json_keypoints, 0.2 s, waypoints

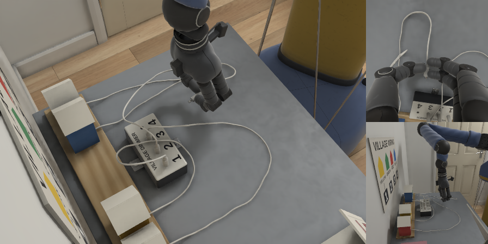R 622 -168 42, -9 8 -99, 35 94 4, 0, tips 0 -13 158, 15 9 160, -15 12 160. Camera 1107 56 813, -45 -25 -86, -47 88 -1
{"arm": {"points": [633.6, -178.0, 161.4, 618.9, -177.8, 41.9, 626.0, -158.9, 42.7], "thumb": [0.0, -12.6, 158.3], "index": [15.2, 8.8, 160.3], "middle": [-15.2, 11.7, 159.9]}}

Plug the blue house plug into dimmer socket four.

{"arm": {"points": [641.0, -196.0, 174.5, 625.5, -182.4, 55.9, 634.4, -164.7, 58.4], "thumb": [0.0, -2.7, 152.3], "index": [15.2, -0.2, 155.3], "middle": [-15.2, 2.7, 155.9]}}
